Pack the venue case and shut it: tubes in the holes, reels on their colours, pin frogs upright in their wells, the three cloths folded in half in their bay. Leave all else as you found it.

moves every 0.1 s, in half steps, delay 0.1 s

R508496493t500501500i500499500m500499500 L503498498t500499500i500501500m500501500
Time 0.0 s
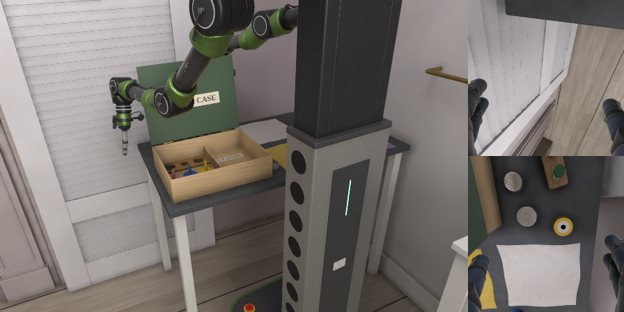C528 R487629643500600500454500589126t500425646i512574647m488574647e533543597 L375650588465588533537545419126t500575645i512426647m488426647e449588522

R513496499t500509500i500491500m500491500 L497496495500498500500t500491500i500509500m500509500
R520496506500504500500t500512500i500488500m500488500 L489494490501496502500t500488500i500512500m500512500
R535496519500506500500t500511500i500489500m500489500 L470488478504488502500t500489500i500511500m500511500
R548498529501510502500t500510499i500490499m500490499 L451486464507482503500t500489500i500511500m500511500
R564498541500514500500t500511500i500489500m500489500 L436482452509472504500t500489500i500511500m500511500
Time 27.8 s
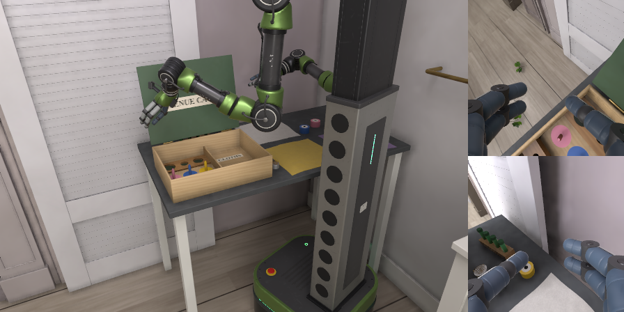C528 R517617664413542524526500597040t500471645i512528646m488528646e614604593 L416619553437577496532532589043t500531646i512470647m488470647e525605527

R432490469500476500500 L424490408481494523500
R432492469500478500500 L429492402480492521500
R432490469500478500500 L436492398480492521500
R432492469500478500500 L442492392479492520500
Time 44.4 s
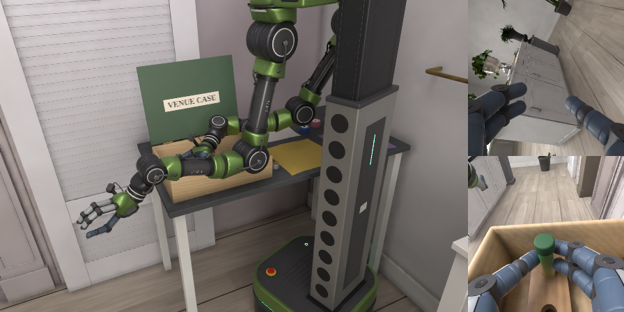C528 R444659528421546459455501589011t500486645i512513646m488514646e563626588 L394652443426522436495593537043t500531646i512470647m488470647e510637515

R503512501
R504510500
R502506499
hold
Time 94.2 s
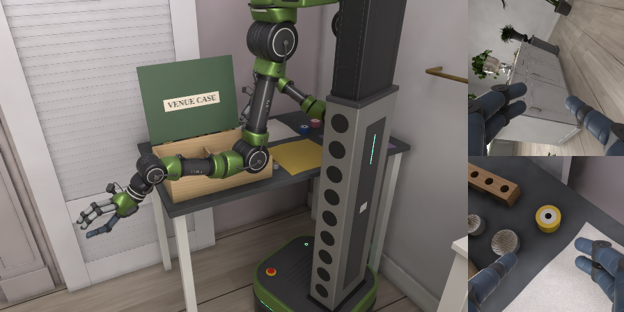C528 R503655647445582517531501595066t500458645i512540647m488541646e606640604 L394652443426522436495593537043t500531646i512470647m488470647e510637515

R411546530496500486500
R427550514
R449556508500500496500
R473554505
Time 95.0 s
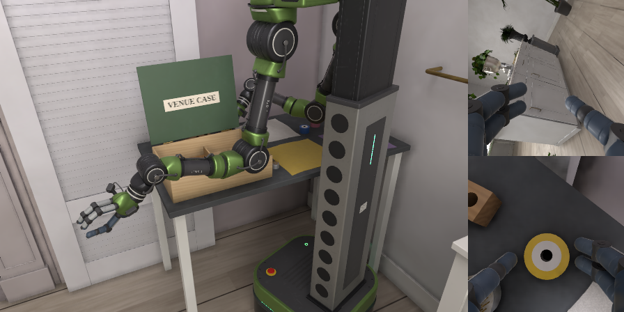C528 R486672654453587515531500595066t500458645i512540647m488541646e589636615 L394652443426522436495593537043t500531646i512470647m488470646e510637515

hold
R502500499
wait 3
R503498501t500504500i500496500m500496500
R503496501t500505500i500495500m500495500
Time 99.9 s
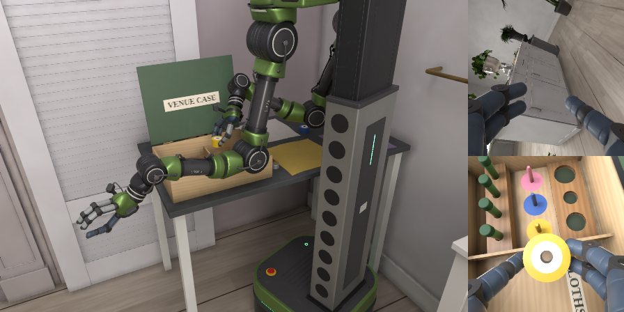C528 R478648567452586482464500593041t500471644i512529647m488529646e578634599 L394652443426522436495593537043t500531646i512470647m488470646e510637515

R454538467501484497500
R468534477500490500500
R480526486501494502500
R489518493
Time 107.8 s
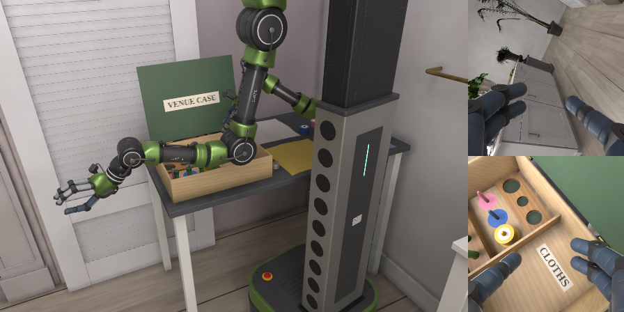C528 R486638582444583507513500599055t500463645i512536646m488535646e596629584 L371642459416522450501593537043t500531646i512470647m488470646e499627512

B488527458
B494514477
hold
hold
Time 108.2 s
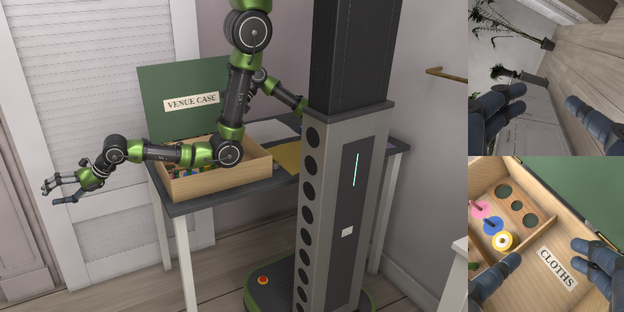C528 R485638582446583513523500597055t500463645i512536646m488535646e595629570 L359643471412522458505593537043t500531646i512470647m488470646e490627511

hold
hold
hold
hold
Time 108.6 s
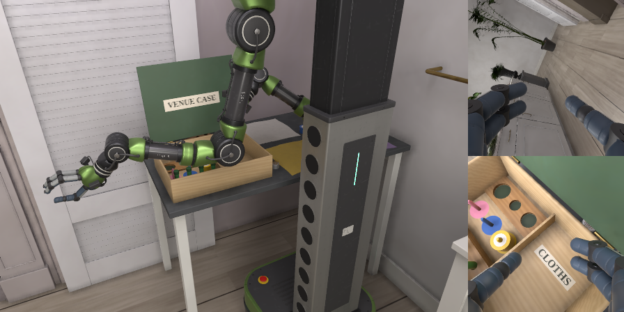C528 R486638583445583513523500597055t500463645i512536646m488535646e595629571 L359642472412521458505593537043t500531646i512470647m488470646e490627511

hold
hold
hold
hold
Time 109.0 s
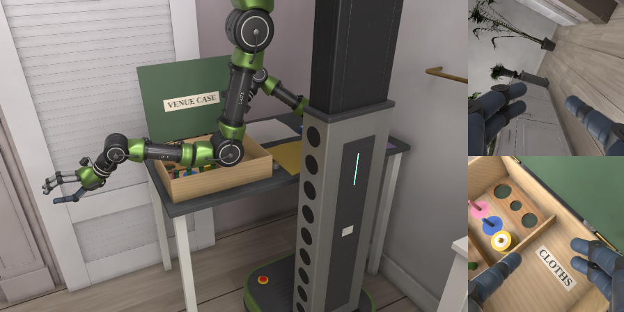C528 R486638583445583513523500597055t500463645i512536646m488535646e595629570 L359642472412521458505593537043t500531646i512470647m488470646e490627511

hold
hold
R510498505t500494500i500506500m500506500
R522500517500502500500t500493500i500507500m500508500
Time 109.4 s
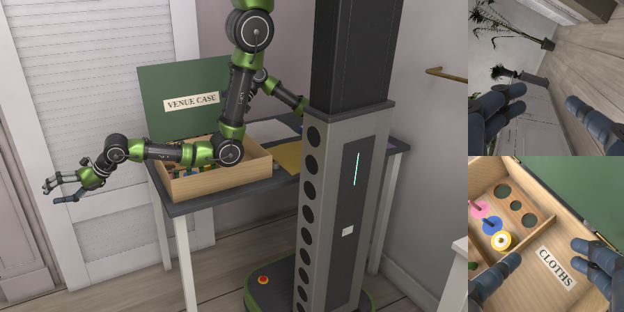C528 R485638583446583513523500597055t500463645i512536646m488536646e595629570 L359642472412522458505593537043t500531646i512470647m488470646e490627511

R541500536500504500500
R556502555500508500500t500497500
R573504571500510500500m500501500
R584508580500514500500
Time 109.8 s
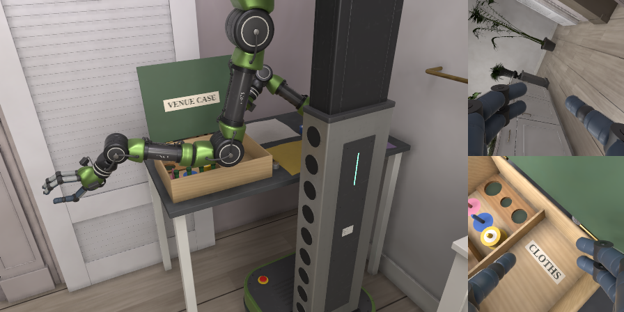C528 R492638589446583514525500597069t500457645i512542646m488543646e599629570 L359642472412521458505593537043t500531646i512470647m488470647e490627511

R589512586501516497500
R591514590501518497500
R591516590501520497500
R590518591501522497500
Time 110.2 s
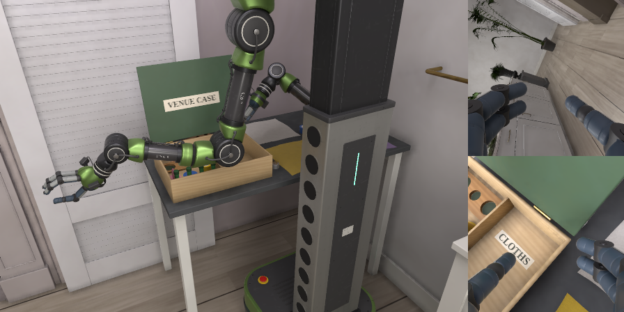C528 R507640604448583518534500594069t500456645i512542646m488543646e607630568 L359642472412521458505593537043t500531646i512470647m488470646e490627511

R585522591500524496500
R582526593500526496500
R580532594499528494500
R580536594499530494500
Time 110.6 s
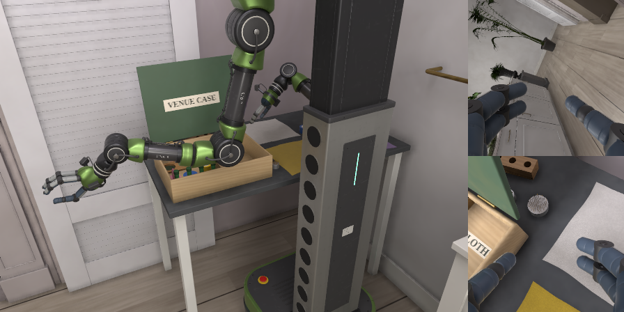C528 R522644620452584525547501588069t500456645i512542646m488543646e611630564 L359642472412521458505593537043t500531646i512470647m488470646e490627511

R581540591499532494500
R585540587497532495500
R593538577498532497500
R603536566501530497500
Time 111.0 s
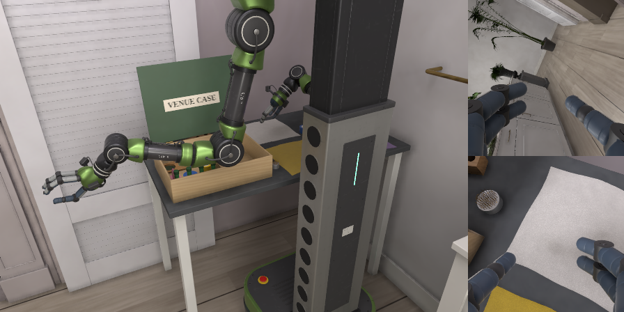C528 R536651636460586531562501579069t500456645i512542646m488543646e612630562 L359642472412521458505593537043t500531646i512470647m488470646e490627511

R612530554502528499500
R619524543502528499500
R624518531502526499500
R627516524501526497500
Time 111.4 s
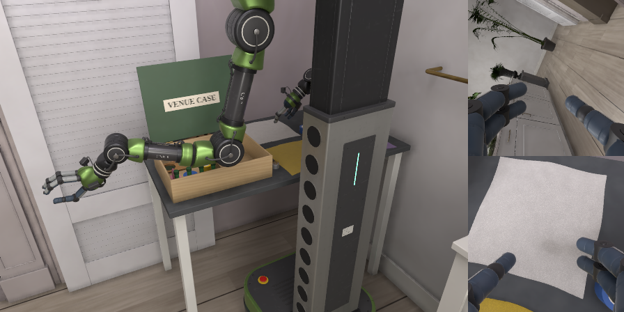C528 R555656645465586537574501567069t500456645i512542646m488543646e612629558 L359642472412521458505593537043t500531646i512470647m488470646e490627511

R622516520501524497500
R613520516499522498500
R591532511500518500500
R565544507499512498500
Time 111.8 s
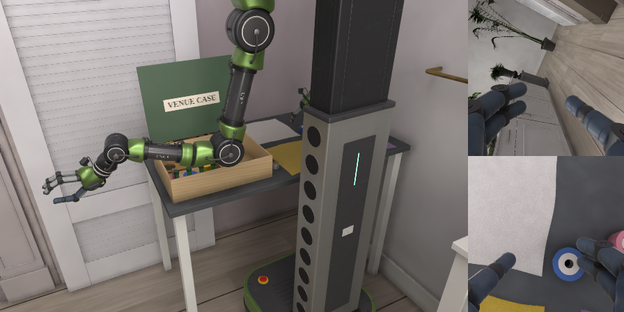C528 R575659648471586541582501557069t500456645i512542646m488543646e610629552 L359642472412521458505593537043t500531646i512470647m488470646e490627511

R536550506501508497500
R515548505
R502538503
R499526503
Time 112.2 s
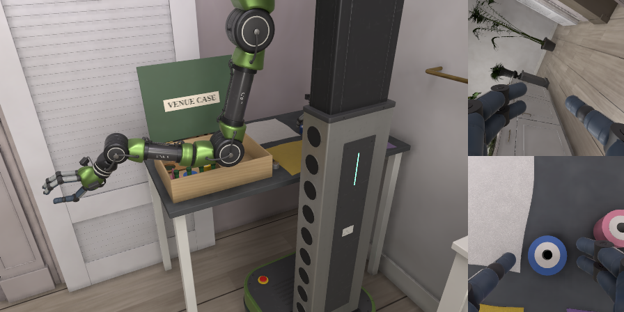C528 R581667650473587542585500553069t500456645i512542646m488543646e609628550 L359642472412521458505593537043t500531646i512470647m488470647e490627511

hold
hold
hold
R502506499t500505500i500496500m500496500
R502512499i500495500m500495500
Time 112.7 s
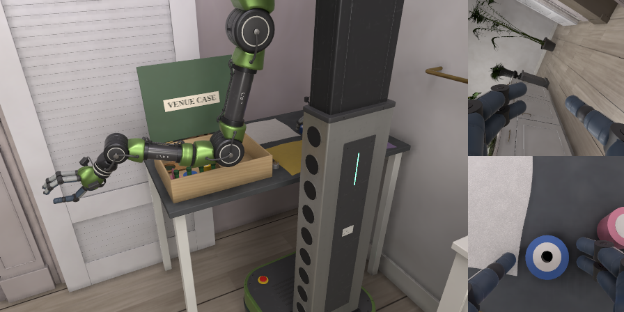C528 R581670650474587542585500553069t500456645i512542646m488543646e609628550 L359642472412521458505593537043t500531646i512470647m488470647e490627511

R502516499t500505500i500495500m500495500
Rt500505500i500495500m500495500
R503506501t500505500i500495500m500495500
Rt500505500i500495500m500495500
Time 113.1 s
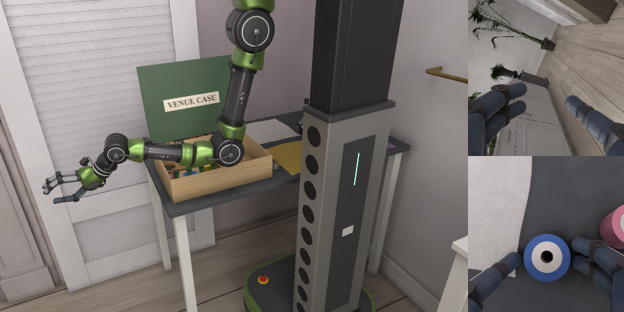C528 R581672650474587542585500553057t500463645i512537646m488537646e609628549 L359642472412521458505593537043t500531646i512470647m488470646e490627511

Rt500505500i500495500m500495500
Rt500505500i500495500m500495500
Rt500505500i500495500m500495500
Rt500505500i500495500m500495500
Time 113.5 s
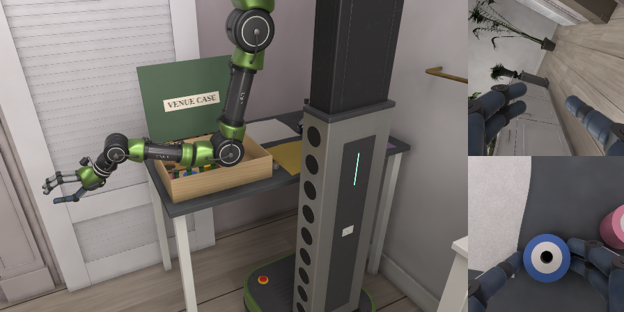C528 R581672650474587542585500553045t500469645i512531647m488531646e609628550 L359642472412521458505593537043t500531646i512470647m488470646e490627511

Rt500501500i500499500m500499500
Rt500506498i500495499m500496499
Rt500513497i500491498m500491498
Rt500517495i500487497m500487497
Rt500515496
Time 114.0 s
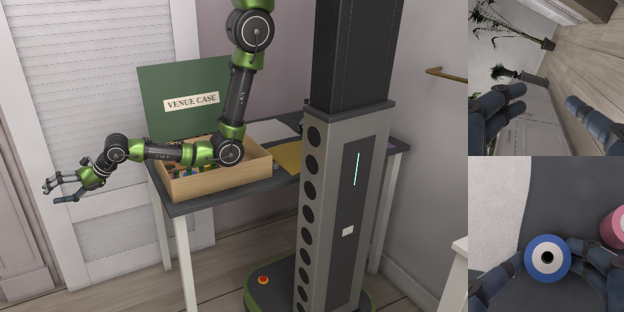C528 R581672650474587542585500553042t500471645i512530647m488530646e609628550 L359642472412521458505593537043t500531646i512470647m488470646e490627511

Rt500516496i500486497m500486497
Rt500515496
R502496499
R502488499
R501474497
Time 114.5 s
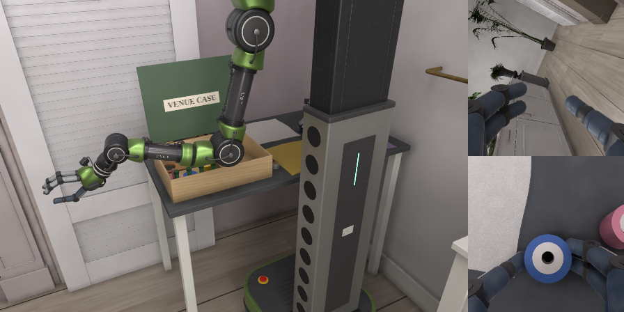C528 R581672650474587542585500553041t500472645i512529647m488530646e609628550 L359642472412521458505593537043t500531646i512470647m488470646e490627511

R499458498
R484446496500496500500
R456440494501492502500
R426444486500484500500
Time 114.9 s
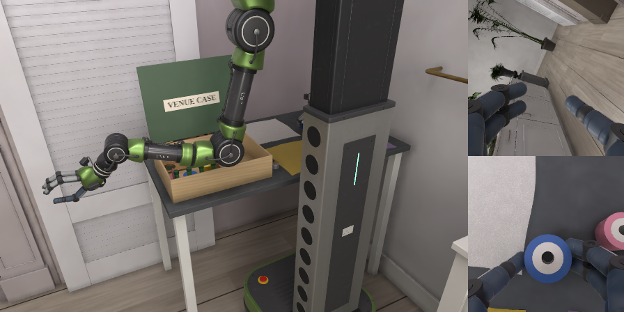C528 R580665650474587542585500553041t500472645i512529647m488530646e609628550 L359642472412521458505593537043t500531646i512470647m488470646e490627511

R403452482500480500500
R388460477500478500500
R383464472499476503500
R385464464499474503500
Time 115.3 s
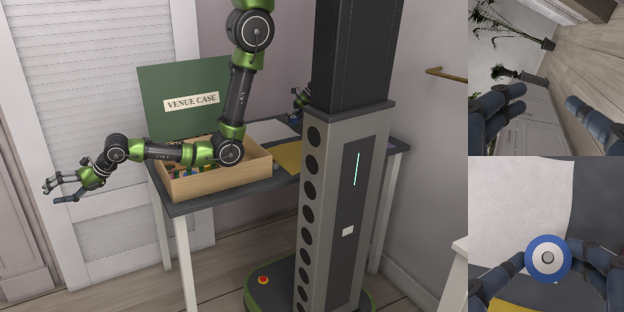C528 R563657647470587539578499562041t500472645i512529647m488530646e612629553 L359642472412521458505593537043t500531646i512470647m488470646e490627511

R390462454500472504500
R397460441502472503500
R403456432502470503500
R410456424503470505500
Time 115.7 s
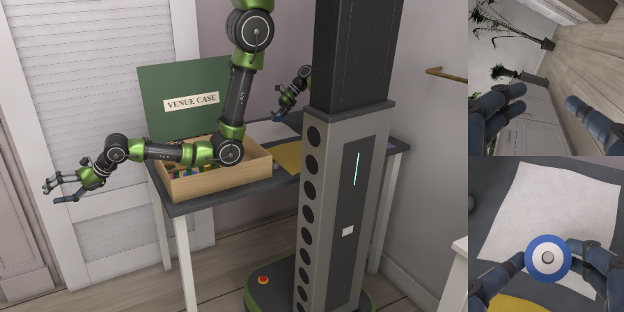C528 R543651639463586534567499574041t500472645i512529647m488530646e613630559 L359642472412521458505593537043t500531646i512470647m488470646e490627511

R414458416501468506500
R420462410501468506500
R423466407501468506500
R422474405501466506500
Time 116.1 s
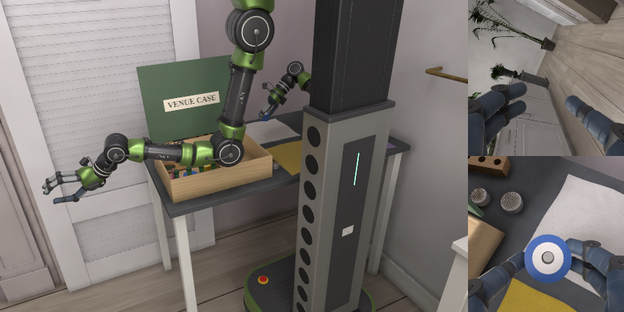C528 R528644624456585528553499585041t500472645i512529647m488530646e613630562 L359642472412521458505593537043t500531646i512470647m488470647e490627511

R420480406500464504500
R419488404499462503500
R419494404499460503500
R421500403499458503500
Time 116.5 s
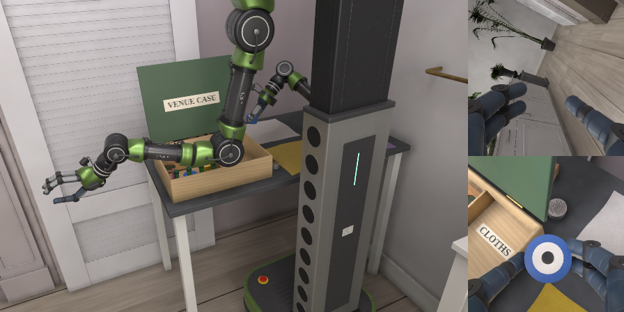C528 R513640608449584519534499594041t500472645i512529647m488530646e610630565 L359642472412521458505593537043t500531646i512470647m488470646e490627511

R425502403498456501500
R425502403498456501500
R425504403498456501500
R420504406500458500500
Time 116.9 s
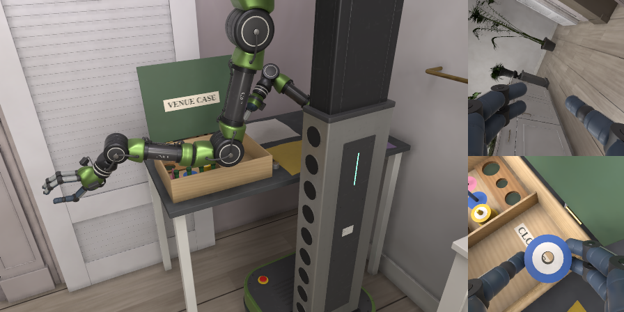C528 R500641591446584506510499600041t500472645i512529647m488530646e603630570 L359642472412521458505593537043t500531646i512470647m488470646e490627511

R416506408500460500500
R411506414500462500500
R407512416499466498500
R403516421501470497500
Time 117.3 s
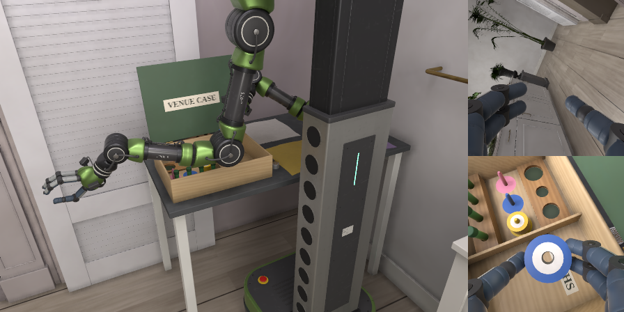C528 R484642576446584493486499599041t500472645i512529647m488530646e590628572 L359642472412521458505593537043t500531646i512470647m488470646e490627511

R402522423500472496500
R406526428501474495500
R409532434500476496500
R418534442501480497500
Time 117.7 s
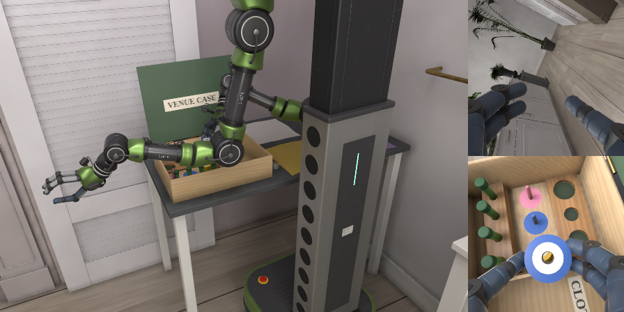C528 R467646563451586485470499595041t500472645i512529647m488530646e573622573 L359642472412521458505593537043t500531646i512470647m488470647e490627511

R429538452501484497500
R445536463500488500500
R460536473500492500500
R473530482
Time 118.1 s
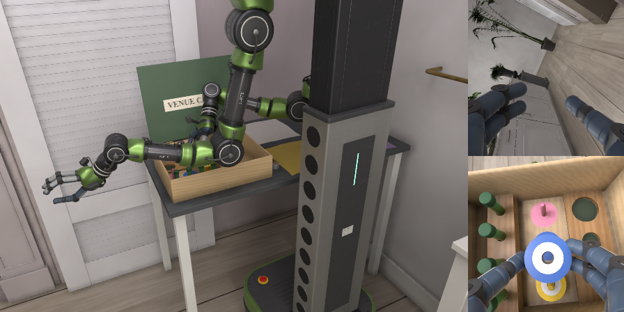C528 R455653554454587481461500592041t500472645i512529647m488530646e560616572 L359642472412522458505593537043t500531646i512470647m488470646e490627511

R484522489501498502500
R491512493
hold
hold
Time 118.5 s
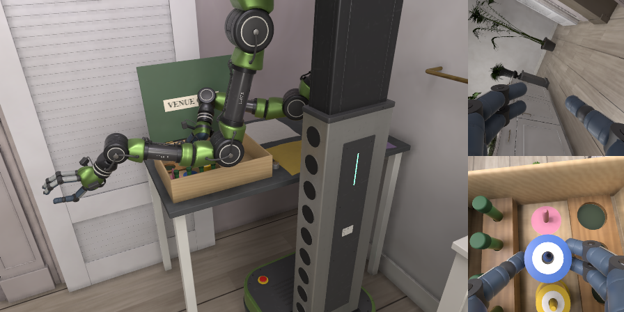C528 R451657552454587480460499591041t500472645i512529647m488530646e556613571 L359642472412521458505593537043t500531646i512470647m488470646e490627511

hold
R502502499
R502504499
R500512500
R500516500
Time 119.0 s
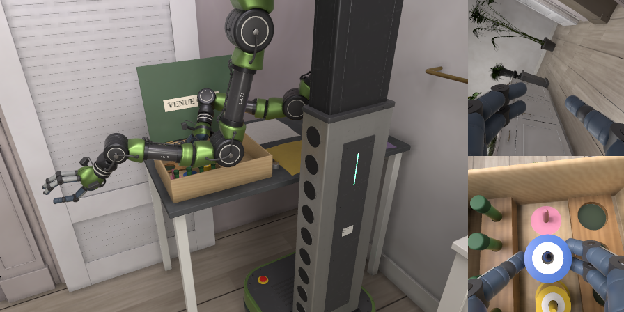C528 R451658552454586480460499592041t500472645i512529647m488530646e556613571 L359642472412521458505593537043t500531646i512470647m488470646e490627511

R501524502
R503528501
R503530501
R503532498
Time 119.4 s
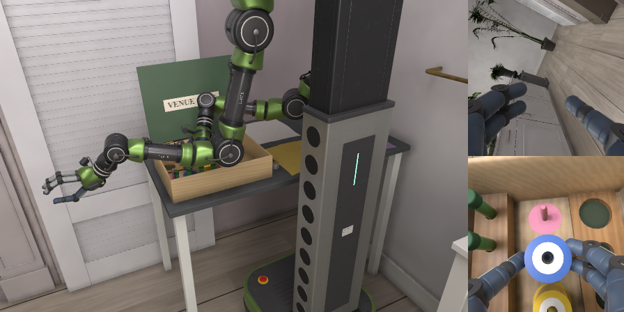C528 R451662553454586480460499592041t500472645i512529647m488530646e556613571 L359642472412521458505593537043t500531646i512470647m488470646e490627511

R503530498
R503528498
R503522501
R502518499
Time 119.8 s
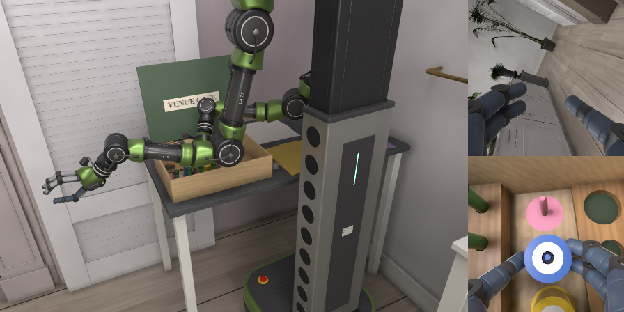C528 R451668552454587480460499592041t500472645i512529647m488530646e556613571 L359642472412521458505593537043t500531646i512470647m488470647e490627511

R502510499
R503508498
hold
hold
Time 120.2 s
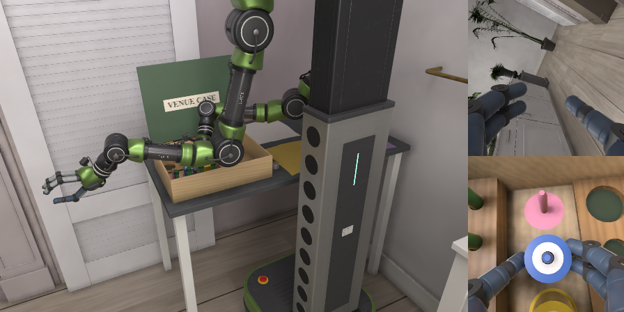C528 R451670552454587480460499592041t500472645i512529647m488530646e556613571 L359642472412521458505593537043t500531646i512470647m488470646e490627511

hold
Rt500511498i500489498m500489498
Rt500504499i500496499m500496499
Rt500499500i500501500m500501500
Rt500498500i500502500m500502500
Rt500497500i500503500m500504500
